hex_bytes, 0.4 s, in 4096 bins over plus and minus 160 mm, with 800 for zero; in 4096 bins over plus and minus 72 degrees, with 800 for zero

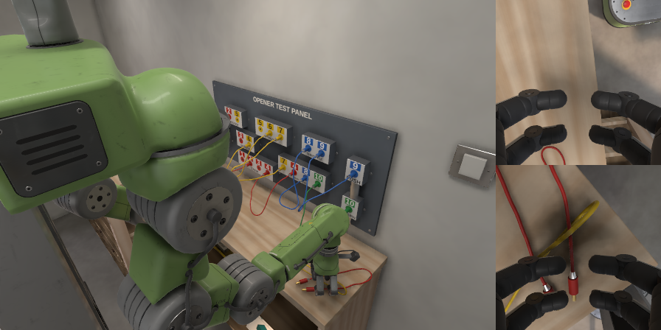R 175 769 576, -1 100 0, -2 0 -100, 18, tips 18 -18 130, 18 17 130, -18 18 130, -18 -18 130. L -181 707 914, 1 100 0, -86 1 -51, 20, tips 18 18 131, 18 -18 130, -18 -18 130, -18 18 131. Base. Camera 805, -3 51 86, 100 6 0

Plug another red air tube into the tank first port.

7B57DE9748008067F4D508007F280D80081E80D80080F80E8007F180E800800800800800800D64800800800800800800800800800800800800800800800
